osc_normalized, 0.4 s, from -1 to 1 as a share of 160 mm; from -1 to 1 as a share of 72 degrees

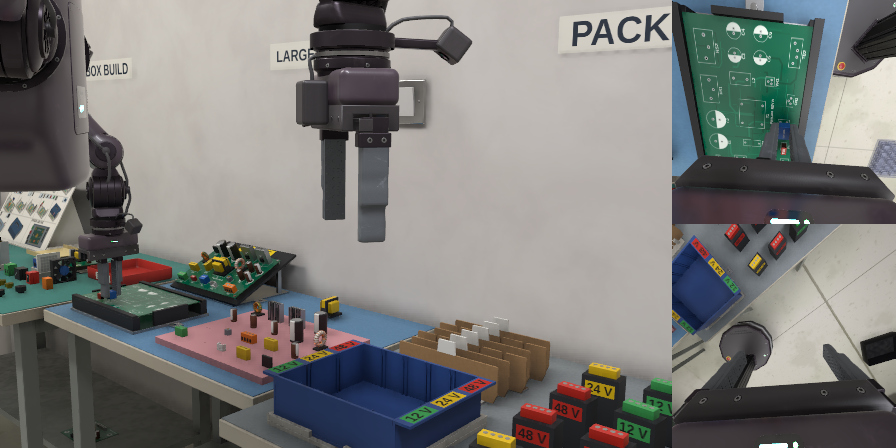R 388 -424 322, 0 0 -100, 0 -100 0, 110. L 125 491 44, 0 0 -100, -84 -54 0, 15. Base. Camera 230 -999 409, 24 96 -16, 97 -24 0

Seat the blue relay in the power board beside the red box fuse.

[0.000, -0.002, -0.001, 0.000, 0.000, 0.000, -1.00, -0.007, 0.014, -0.023, -0.002, -0.002, 0.000, 0.84, 0.000, 0.000, 0.000]
